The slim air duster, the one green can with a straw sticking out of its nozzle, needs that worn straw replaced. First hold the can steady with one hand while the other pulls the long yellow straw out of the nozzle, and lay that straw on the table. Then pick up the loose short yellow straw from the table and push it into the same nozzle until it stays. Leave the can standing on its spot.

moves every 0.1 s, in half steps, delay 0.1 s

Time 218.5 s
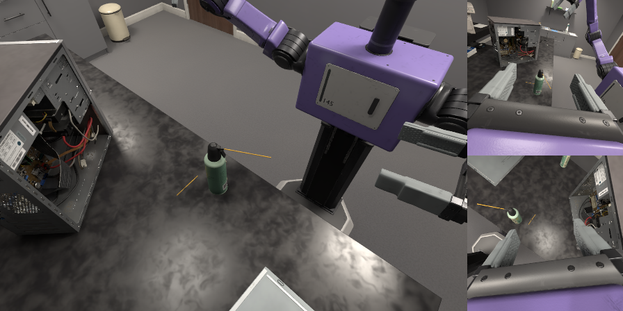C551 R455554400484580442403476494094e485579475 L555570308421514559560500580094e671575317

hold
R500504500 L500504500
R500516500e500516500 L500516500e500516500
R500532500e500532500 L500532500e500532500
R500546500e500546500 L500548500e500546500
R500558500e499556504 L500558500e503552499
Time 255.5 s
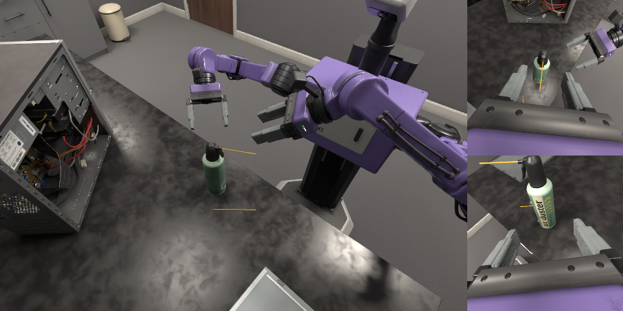C551 R480643393510554417401500488094e501660504 L513607357421558519524500597060e623611308

hold
hold
hold
hold
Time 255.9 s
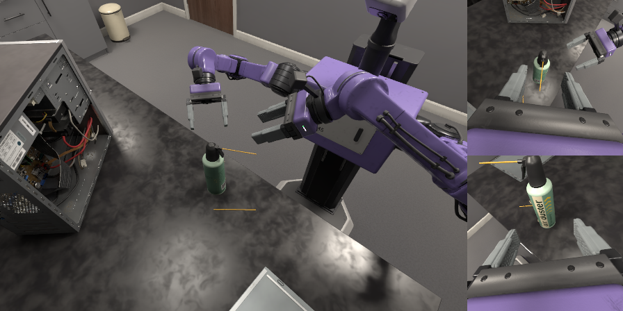C551 R480643393510555417401500488094e501660504 L513607357421558519524500597060e623611308

hold
hold
hold
hold
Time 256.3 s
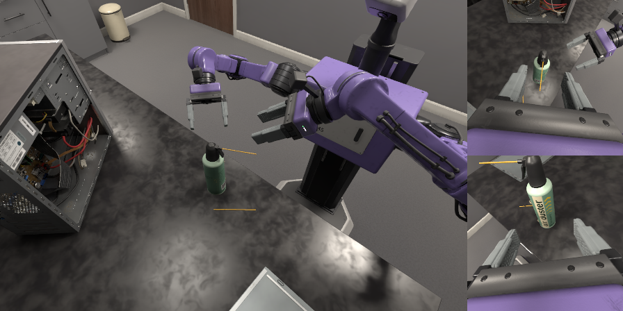C551 R480643393510555417401500488094e501660504 L513607357421558519524500597060e623611308

done
